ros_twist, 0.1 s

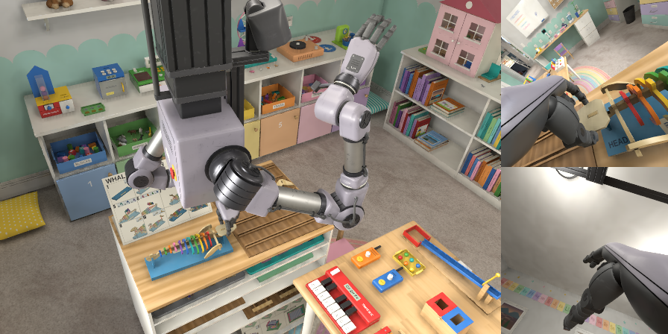R 461 -76 964, 87 49 4, -2 -3 100, 96, tips 15 -12 123, 26 105 124, 5 106 125, -16 106 122, -40 102 103. L 127 179 102, 1 -1 -100, -22 98 -1, 34, tips 15 -13 124, 23 -78 126, 5 -45 63, -12 -42 56, -28 -39 51. Base. Camera -214 -927 1388, 29 72 -64, 93 -36 2

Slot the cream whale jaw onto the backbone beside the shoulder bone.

right_twist: {linear: {x: 0.000, y: 0.000, z: 0.000}, angular: {x: 0.00, y: 0.00, z: 0.00}}
right_gripper: {position: 0.096}
right_thumb: {thumb_x: 0.000, thumb_y: 0.000, thumb_z: 0.000}
right_index: {index_x: 0.000, index_y: 0.000, index_z: 0.000}
right_middle: {middle_x: 0.000, middle_y: 0.000, middle_z: 0.000}
right_ring: {ring_x: 0.000, ring_y: 0.000, ring_z: 0.000}
right_little: {little_x: 0.000, little_y: 0.000, little_z: 0.000}
left_twist: {linear: {x: 0.000, y: 0.001, z: -0.021}, angular: {x: 0.00, y: 0.00, z: 0.00}}
left_gripper: {position: 0.019}
left_thumb: {thumb_x: 0.000, thumb_y: 0.000, thumb_z: 0.000}
left_index: {index_x: 0.000, index_y: 0.000, index_z: 0.000}
left_middle: {middle_x: 0.000, middle_y: 0.000, middle_z: 0.000}
left_ring: {ring_x: 0.000, ring_y: 0.000, ring_z: 0.000}
left_little: {little_x: 0.000, little_y: 0.000, little_z: 0.000}
cmd_vel: {linear: {x: 0.000, y: 0.000}, angular: {z: 0.00}}
